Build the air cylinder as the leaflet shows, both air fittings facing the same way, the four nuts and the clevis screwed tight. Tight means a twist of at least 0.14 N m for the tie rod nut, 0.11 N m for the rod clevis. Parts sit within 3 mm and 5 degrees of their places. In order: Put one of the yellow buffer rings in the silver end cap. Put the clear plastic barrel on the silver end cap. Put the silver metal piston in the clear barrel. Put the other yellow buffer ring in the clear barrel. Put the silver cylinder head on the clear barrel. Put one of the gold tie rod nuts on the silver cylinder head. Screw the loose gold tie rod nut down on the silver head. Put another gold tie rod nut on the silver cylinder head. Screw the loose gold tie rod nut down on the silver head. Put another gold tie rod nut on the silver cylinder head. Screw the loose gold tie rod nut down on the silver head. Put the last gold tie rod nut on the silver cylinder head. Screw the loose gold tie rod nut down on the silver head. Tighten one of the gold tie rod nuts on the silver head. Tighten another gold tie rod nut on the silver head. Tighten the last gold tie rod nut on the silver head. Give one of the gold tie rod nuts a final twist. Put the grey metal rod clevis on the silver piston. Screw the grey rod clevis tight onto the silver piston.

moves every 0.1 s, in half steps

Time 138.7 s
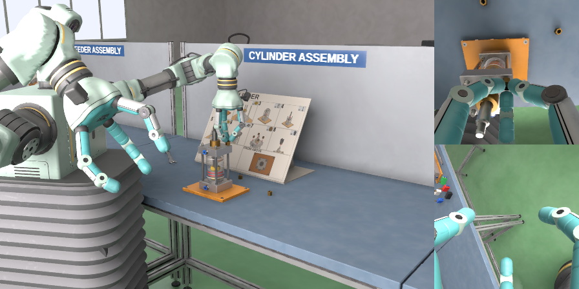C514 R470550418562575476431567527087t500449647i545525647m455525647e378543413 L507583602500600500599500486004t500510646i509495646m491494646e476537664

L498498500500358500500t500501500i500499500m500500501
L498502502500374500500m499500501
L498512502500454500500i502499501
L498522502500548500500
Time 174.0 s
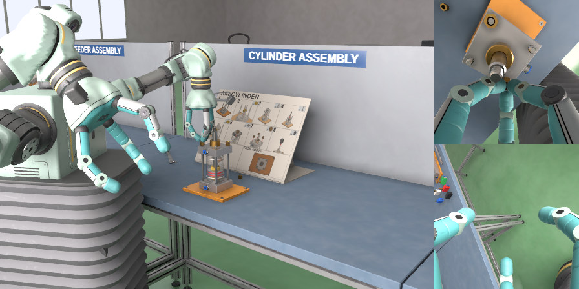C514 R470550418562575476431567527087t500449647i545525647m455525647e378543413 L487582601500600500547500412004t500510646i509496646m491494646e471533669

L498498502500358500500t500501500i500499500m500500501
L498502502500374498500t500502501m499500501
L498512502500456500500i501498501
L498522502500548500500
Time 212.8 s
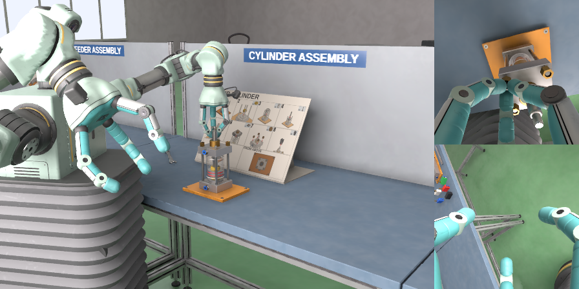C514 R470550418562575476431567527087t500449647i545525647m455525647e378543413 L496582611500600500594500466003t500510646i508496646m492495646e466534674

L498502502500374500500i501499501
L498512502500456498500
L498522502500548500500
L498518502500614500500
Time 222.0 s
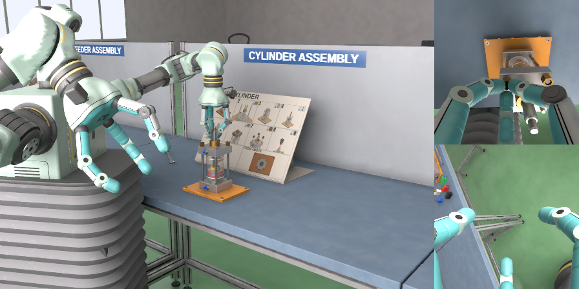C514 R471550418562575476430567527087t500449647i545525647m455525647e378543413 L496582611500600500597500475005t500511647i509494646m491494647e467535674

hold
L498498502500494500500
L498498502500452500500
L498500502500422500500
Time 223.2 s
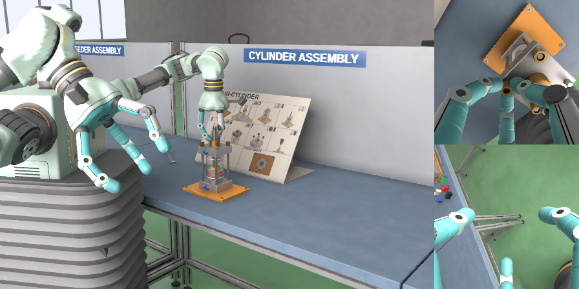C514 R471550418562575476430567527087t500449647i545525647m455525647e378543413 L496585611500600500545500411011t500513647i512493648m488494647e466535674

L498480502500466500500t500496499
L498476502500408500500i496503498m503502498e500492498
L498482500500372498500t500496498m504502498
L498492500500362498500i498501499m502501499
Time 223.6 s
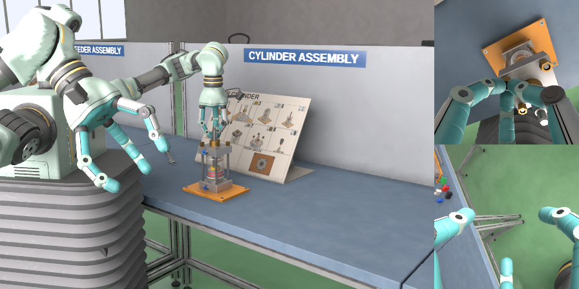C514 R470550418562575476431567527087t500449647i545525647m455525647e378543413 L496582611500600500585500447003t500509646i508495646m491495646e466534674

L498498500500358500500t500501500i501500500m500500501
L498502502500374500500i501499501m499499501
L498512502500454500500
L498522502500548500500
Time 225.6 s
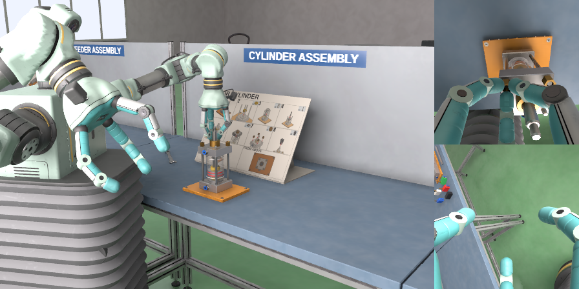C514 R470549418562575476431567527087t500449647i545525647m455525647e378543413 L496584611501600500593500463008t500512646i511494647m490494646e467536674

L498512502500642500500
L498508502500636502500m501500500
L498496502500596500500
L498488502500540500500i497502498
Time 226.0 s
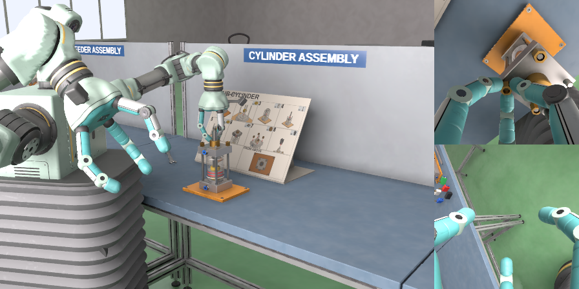C514 R471550418562575476430567527087t500449647i545525647m455525647e378543413 L496585611500600500546500411011t500513647i512493648m488494647e466535674

L498482502500466500500t500497499i497503498m503501499e498490500
L498476502500408500500t500496499i496503498m504501499
L498480500500372500500
L498490500500362500500t500497499
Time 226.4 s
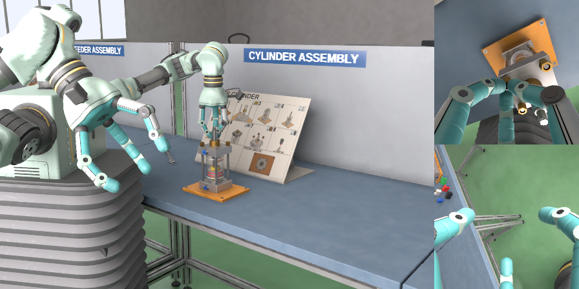C514 R470549418562575476431567527087t500449647i545525647m455525647e378543413 L496582611500600500585500447004t500510646i508495646m491494646e466534674

L498500502500360500500t500501500i500499500m499500500
L498502502500374500500i501499500
L498512502500454498500
L498520502500546500500
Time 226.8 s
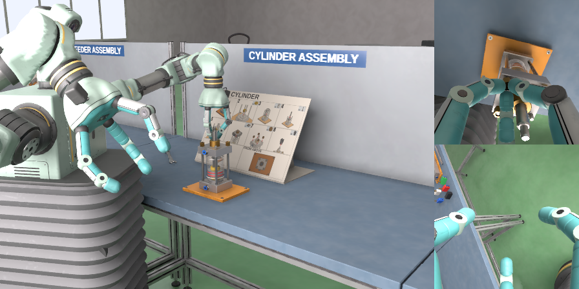C514 R471550418562575476430567527087t500449647i545525647m455525647e378543413 L496583611500600500600500499005t500511647i509495646m490494647e467537674

L498520502500614500500i501500501
L498514502500636500500
L498512502500644500500
L498510502500636502500m501500500e496486498
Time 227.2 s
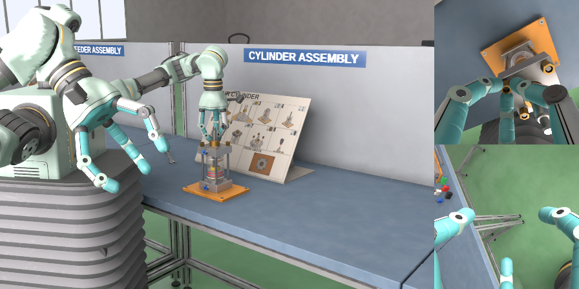C514 R470550418562575476430567527087t500449647i545525647m455525647e378543413 L496585611500600500569500427010t500513647i512493648m489494647e466536674

L498498502500596500500
L498488502500540500500t500497499m503501499
L498480502500466500500i497503499
L498476502500408500500i497503498
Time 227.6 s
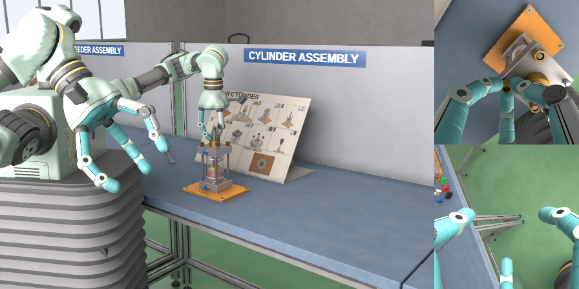C514 R470550418562575476431567527087t500449647i545525647m455525647e378543413 L496583611500600500557500418009t500513647i511494648m489494647e466534674

L498482502500372500500t500496498m504501498
L498492500500370500500t500498499m502501499
L498498500500408500500t500501500i500499500m499500500
L498500502500452500500
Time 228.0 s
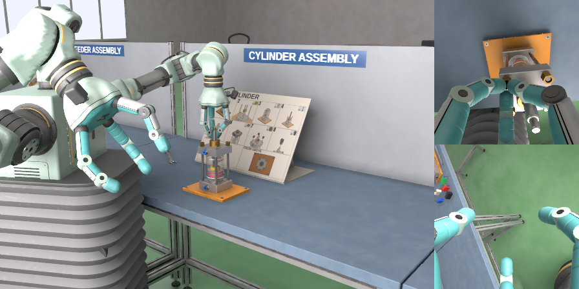C514 R470550418562575476430567527087t500449647i545525647m455525647e378543413 L496582611500600500596500472004t500510646i509495646m491495646e467535674

L498498502
hold
hold
L498498502500452500500
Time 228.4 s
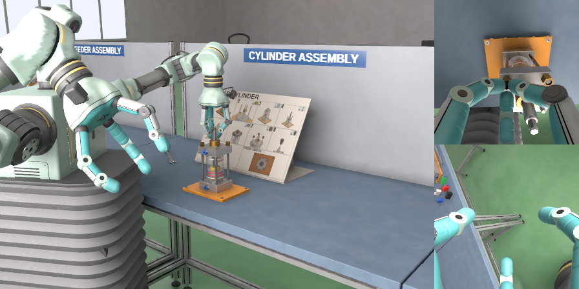C514 R470550418562575476430567527087t500449647i545525647m455525647e378543413 L496582611500600500597500475006t500511646i509495646m490494646e467535674

L498502502500420500500
L498512502500466500500
L498522500500550500500
L498518500500614500500
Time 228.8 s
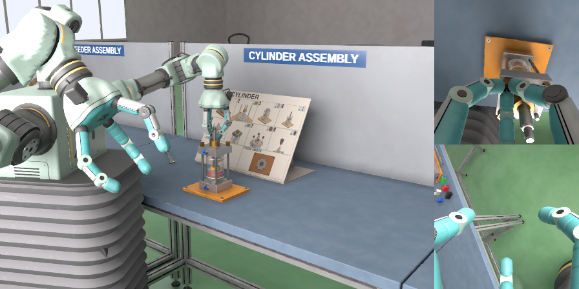C514 R470550418562575476430567527087t500449647i545525647m455525647e378543413 L496584611500600500600500492007t500511646i509494646m490494646e467537674

L498512502500636500500
L498510502500644500500i498502499m502501499e496484498
L498504502500636500500t500492497i491506495m508504496
L498494502500594500500t500491496i490507494m510505495
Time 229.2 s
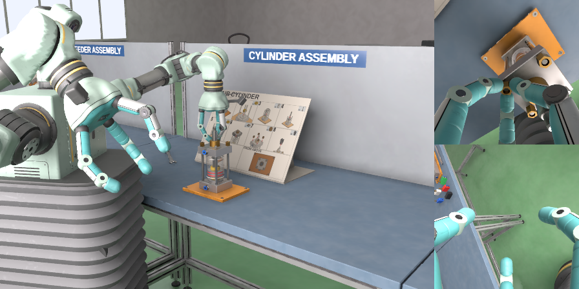C514 R471550418562575476430567527087t500449647i545525647m455525647e378543413 L496585611500600500553500415009t500512647i511493647m489494647e466535674

L498488502500540500500i489508493m511505494
L498480502500466500500t500491495i488508493m511506494
L498474502500408500500t500490494i487508492m512506493
L498478500500372498500t500489494i486508492m513507492
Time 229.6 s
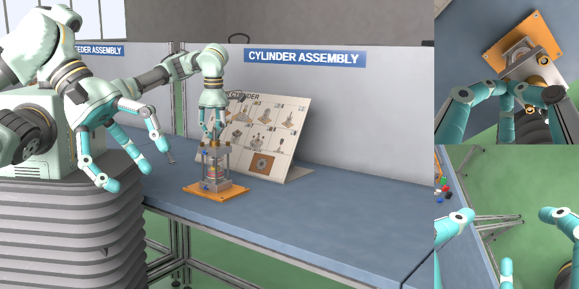C514 R471550418562575476430567527087t500449647i545525647m455525647e378543413 L496583611500600500564501423001t500508645i507496645m493496645e466534674

L498492500500360498500t500494497i491505494m509505494
L498500500500358500500i492505495
L498502502500374500500t500494497i491505494m509505494
L498510502500456500500t500493497i490506494m510506494
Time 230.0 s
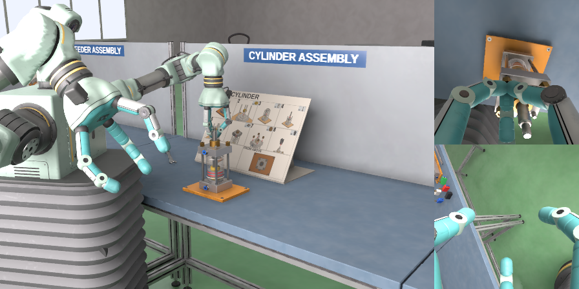C514 R471550418562575476430567527087t500449647i545525647m455525647e378543413 L496583611500600500600500503000t500507644i506497644m494497644e467536674

L498520502500548500500t500504503i504498503m497498503
L498520502500614500500
L498518502500636500500t500503502e496490500
L500518504500642502500t500502501m496497503
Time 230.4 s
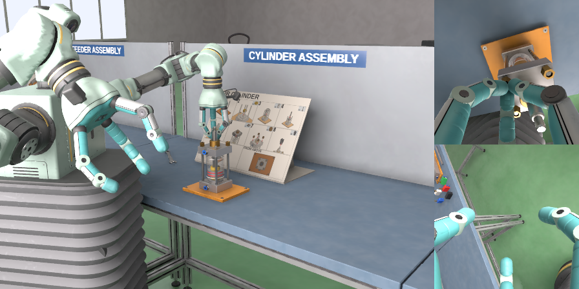C514 R470550418562574476431567527087t500449647i545525647m455525647e378543413 L496583611501600500583499444000t500511647i506497644m494497644e467535674

L500518504500636502500i505497503m495497503
L500512504500596502500i506497504m494496504
L500506504500542500500i505498503
L500498504500468500500m493495505
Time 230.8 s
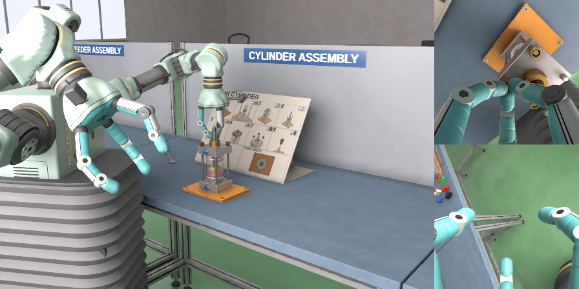C514 R470550418562575476431567527087t500449647i545525647m455525647e378543413 L496583611500600500546500411001t500511647i506496644m493497644e466533674

L500492504500410500500
L498492504500374500500m493495504
L496496502500362500500m496497502
L496498502500360500500m501501499
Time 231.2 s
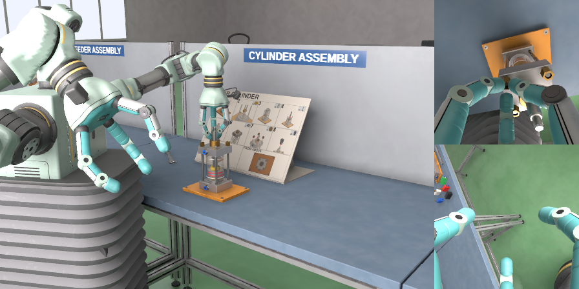C514 R471550418562575476430567527087t500449647i545525647m455525647e378543413 L496582611500600500594500466010t500511647i510495647m487492649e467535674

L496502502500374500500i499500500m503502498
L498510502500454500500m503502498
L498520502500546500500m502501499e500502500
L500518502500614500500e496492502
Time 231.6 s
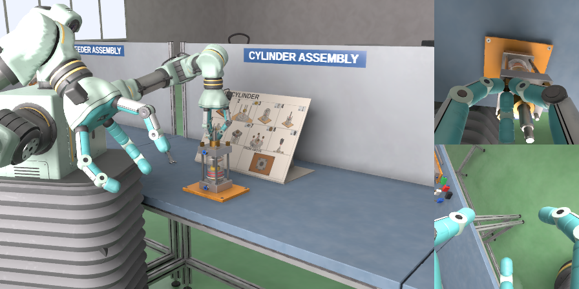C514 R470550418562575476431567527087t500449647i545525647m455525647e378543413 L496584611500600500599500483009t500512647i510493647m489494647e467537674

L498514502500638500500e496488500
L498510500500644500500t500498499m502501500
L498500502500634500500t500497499i498502499
L498494502500594500500t500497498m503501499
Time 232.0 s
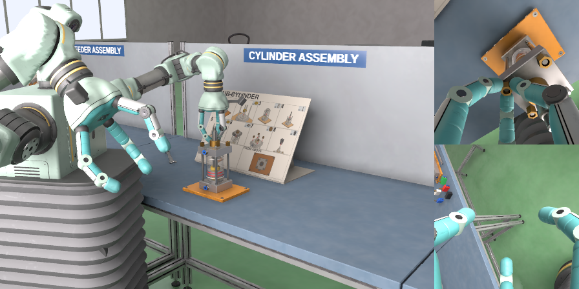C514 R471550418562575476430567527087t500449647i545525647m455525647e378543413 L496585611500600500553500415010t500513648i511493648m488494648e466535674

L498488502500540500500t500496498
L498480500500466500500i497503498
L498474500500408500500m504502498
L498482502500372500500t500495498
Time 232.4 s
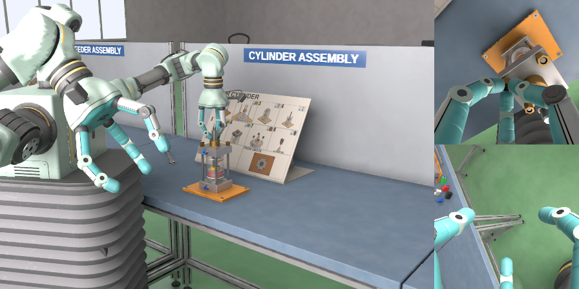C514 R470550418562575476430567527087t500449647i545525647m455525647e378543413 L496583611500600500571500430005t500510646i509495646m491495646e466534674

L498492502500360500500t500498500m502501499
L498500502500358500500t500501500i500499500m499500500
L498502502500374498500t500502501i501499501
L498512502500454498500t500502501
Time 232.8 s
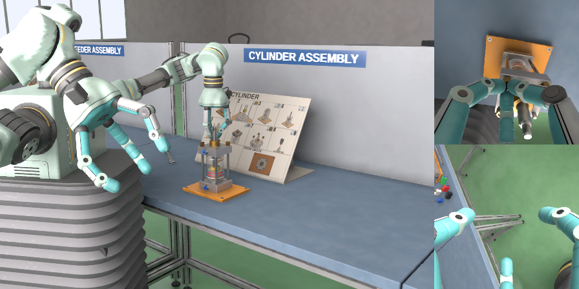C514 R471550418562575476430567527087t500449647i545525647m455525647e378543413 L496583611500600500600500503005t500510646i509495646m491495646e467536674

L498520502500548500500e498500502
L498518502500614500500
L498514502500638502500m500499501
L498512502500642502500m500499501
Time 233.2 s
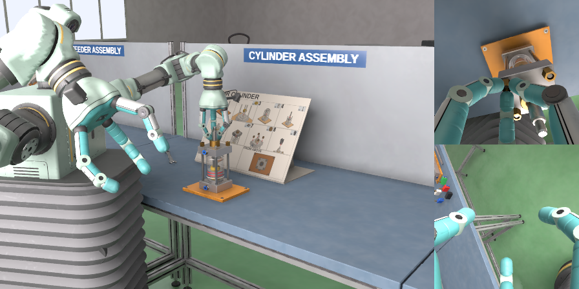C514 R470550418562575476431567527087t500449647i545525647m455525647e378543413 L496584611500600500583500444009t500513647i511493647m489494647e466535674

L498510502500636502500
L498500502500596500500t500498499i498502499
L498488502500540500500
L498480502500466500500t500497498i497503498m503501499
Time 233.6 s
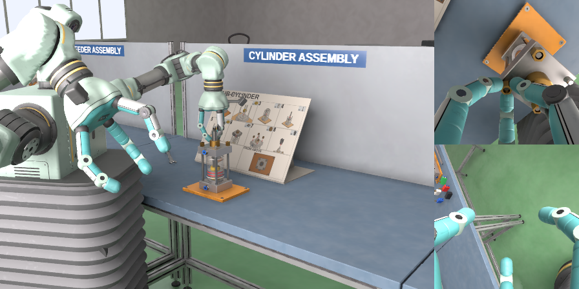C514 R471550418562575476430567527087t500449647i545525647m455525647e378543413 L496585611500600500546501411011t500513648i512493648m488493648e466534674

L498476502500408500500
L498482500500372498500t500496498i496503498
L498492500500370498500t500499500i498501499
L498498502500408500500i500499501m500500499
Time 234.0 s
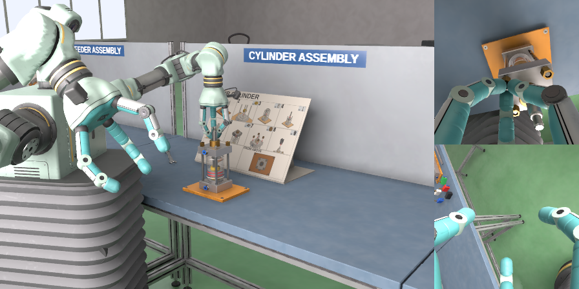C514 R470550418562575476431567527087t500449647i545525647m455525647e378543413 L496582611500600500593500463004t500510646i508496646m491494647e467535674

L498500502500452500500t500501501i501499501m499500500
Lm499500500
hold
hold
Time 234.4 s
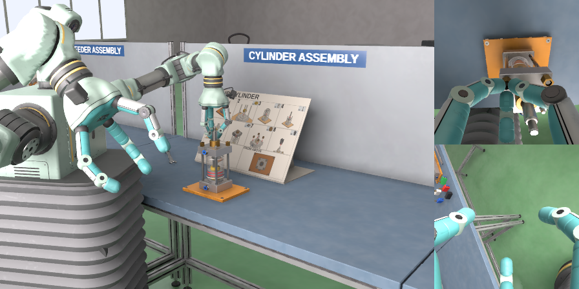C514 R470550418562575476430567527087t500449647i545525647m455525647e378543413 L496582611500600500597500475006t500511647i509495647m491495646e467536674

L498498502500454500500e502500498
L498500502500420500500
L498510502500466500500
L498522502500548500500
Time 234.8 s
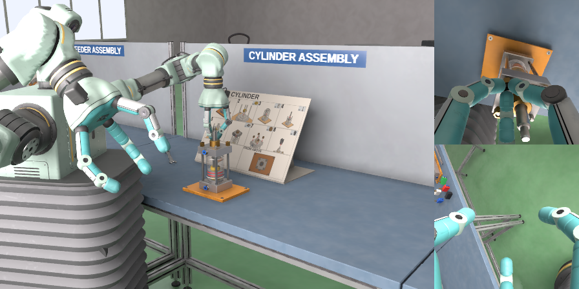C514 R470550418562575476430567527087t500449647i545525647m455525647e378543413 L496583611500600500600500499006t500511647i509495647m490495646e467536674

L498520502500614500500
L498514502500636500500
L498512502500644502500
L498506502500636502500
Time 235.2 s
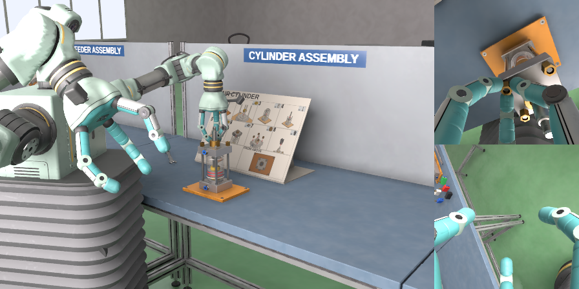C514 R471550418562575476430567527087t500449647i545525647m455525647e378543413 L496586611500600500568500427010t500513648i511493648m489494647e466536674

L498494502500596500500t500497499m502501500
L498488502500540500500i498502498m503501499
L498482502500466500500t500496498i497503498
L498476502498408500500e500492496
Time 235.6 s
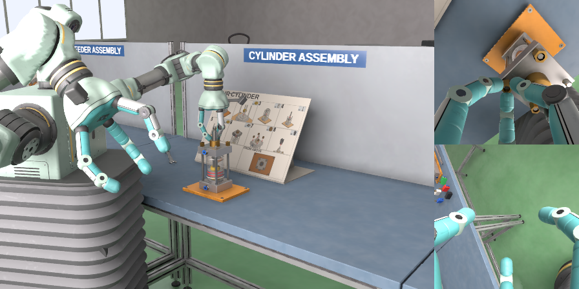C514 R471550418562575476430567527087t500449647i545525647m455525647e378543413 L496584611500600501550501414010t500513648i511493647m489494648e466534674

L498482500498372498500m504501498
L498490502500360498500
L498498502500358500500t500501500i500499500m499500500
L498502502500374500500m499500501
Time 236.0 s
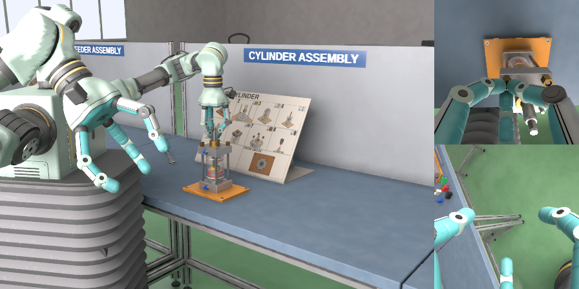C514 R470550418562575476431567527087t500449647i545525647m455525647e378543413 L496582611500600500597500477003t500510646i509495646m492495646e466535674

L498512502500456500500t500501501
L498522500500548500500t500501501
L498518500500614500500
L498514502500636502500
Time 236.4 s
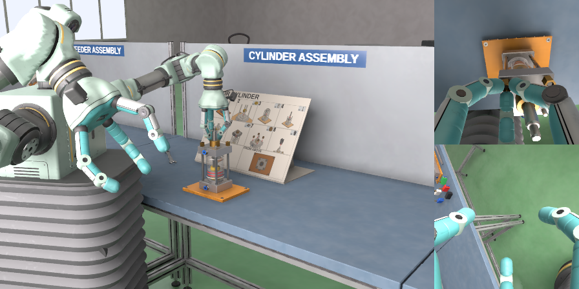C514 R470549418562575476431567527087t500449647i545525647m455525647e378543413 L496584611501600500593499463008t500513647i510493646m490494647e467536674

L498512502500642502500i500501501
L498506502500636500500m501500499
L498494502500596500500t500497499i498503500
L498488502500542500500i497503499
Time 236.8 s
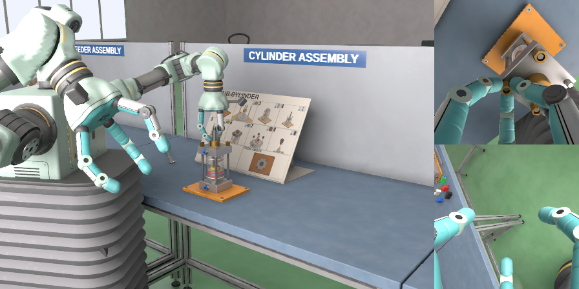C514 R471550418562575476430567527087t500449647i545525647m455525647e378543413 L496585611500600500549500413011t500513648i512493648m489494647e466535674

L498482502500466500500t500496498i497503498m503501498
L498476502500408498500i497504498e500492498
L498482502500372498500i496504498
L498490500500362500500t500497499
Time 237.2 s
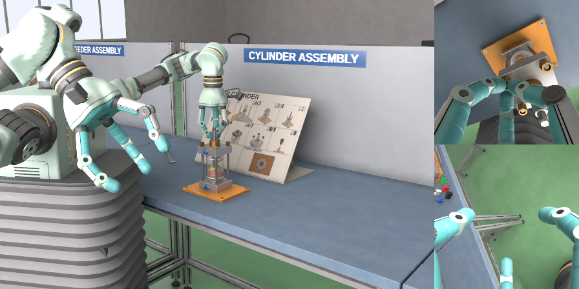C514 R470549418562575476431567527087t500449647i545525647m455525647e378543413 L496582611500600500585500447004t500510646i509496646m491494646e466534674

L498500500500358500500t500501501i500499500m500500501
L498502502500374500500m499500501
L498512502500454500500
L498520502500548500500t500501500i501499500
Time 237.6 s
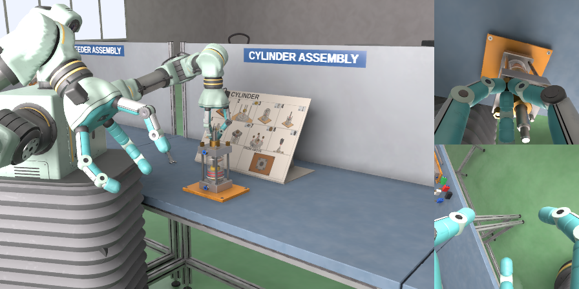C514 R471550418562575476430567527087t500449647i545525647m455525647e378543413 L496584611500600500600500499005t500511647i509495646m490495646e467536674

L498518502500614500500
L498514502500638500500
L498512502500642502500
L498510502500636502500m501500500
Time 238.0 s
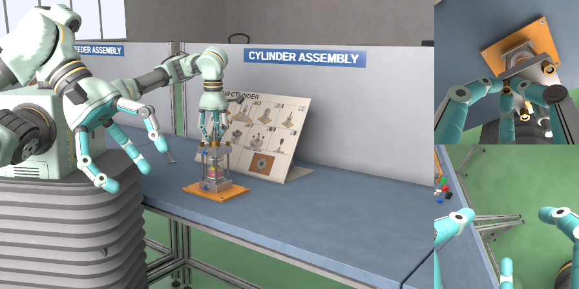C514 R470550418562575476430567527087t500449647i545525647m455525647e378543413 L496586611500600500569500427010t500513647i512493647m489494647e466536674

L498498502500596500500t500497499
L496488502500540500500i498502499m503501499
L498480502500466500500i497502499e498488498
L498476502500408500500t500496499i497503499
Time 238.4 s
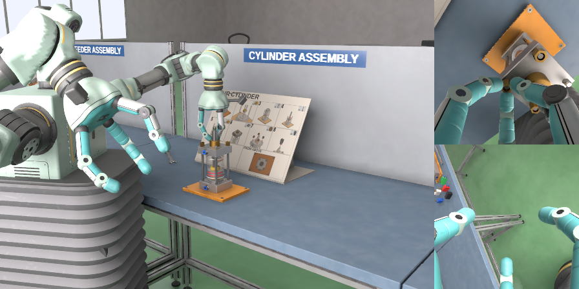C514 R471550418562575476430567527087t500449647i545525647m455525647e378543413 L496584611500600500557500418010t500513647i511493647m489494647e466534674

L498482500500374498500t500496498i496503499m503501499
L498492500500362498500i498501499
L498498502500358500500t500501500i500499500m500500499
L498502502500374500500i501499500m499500500
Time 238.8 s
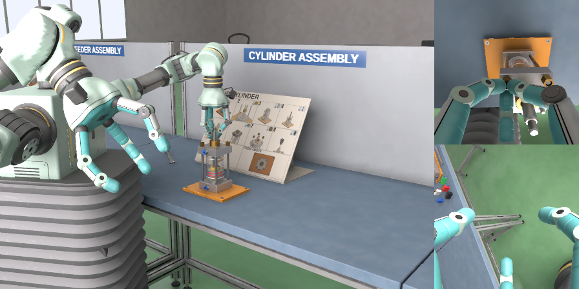C514 R470550418562575476431567527087t500449647i545525647m455525647e378543413 L496583611500600500599500487004t500510646i509495646m491495646e467535674

L498512502500454500500
L498520502500546500500
L498518502500612500500
L498514502500638500500
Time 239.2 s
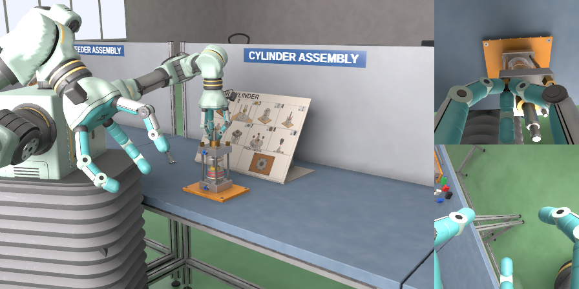C514 R470549418562575476431567527087t500449647i545525647m455525647e378543413 L496584611501600500596499474007t500511646i510494646m490495646e467536674

L498512502500644502500
L498510502500636502500e496484498
L498500502500596500500e496484498
L498488502500542500500t500497499i498503499
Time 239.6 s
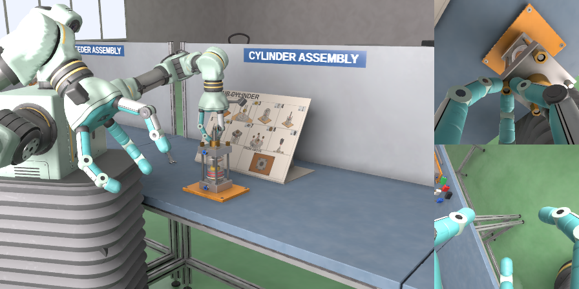C514 R471550418562575476430567527087t500449647i545525647m455525647e378543413 L496585611500600500546500411011t500513647i512493647m488494647e466534674

L498482502500468500500i497503499m503500499
L498476502500408500500t500496499
L498482502500372500500i496503498m503501499
L498492500500368500500
